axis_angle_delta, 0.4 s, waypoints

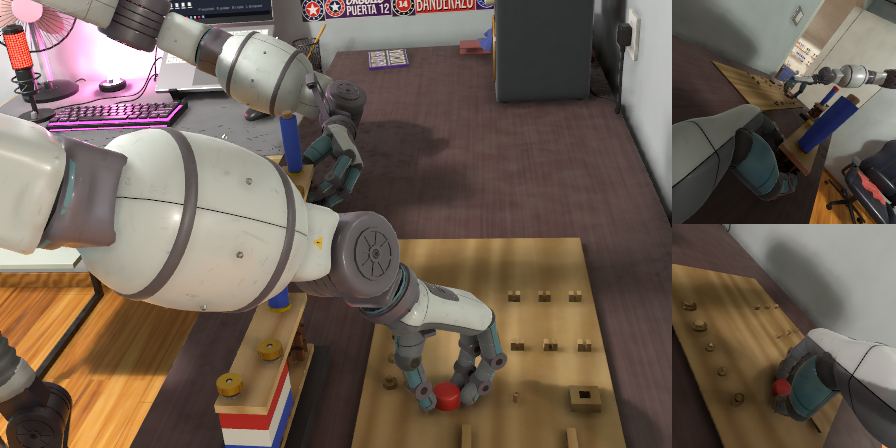R 753 -335 30, 0 1 -100, 94 33 0, 25, tips 21 32 153, 34 78 155, 9 77 155. L 580 199 44, -69 -61 -38, -67 74 1, 37, tips 22 -29 153, 29 -84 154, 6 -87 154. Base. Camera 666 -1069 634, -2 89 -46, 100 -2 -10

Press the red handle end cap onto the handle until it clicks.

right position: -0.7 2.0 3.8; rotation: -0.01 0.69 -0.72 0.3; gripper: 0.7; thumb: 0.3 2.8 -0.8; index: -0.2 -1.3 -0.4; middle: -0.1 -1.1 -0.5
left position: 0.0 0.0 0.0; rotation: 0.90 -0.42 0.11 0.2; gripper: 2.2; thumb: 0.2 -2.3 -0.6; index: 0.0 1.4 -0.4; middle: 0.0 1.0 -0.4
base: 0.0 0.0 0.0
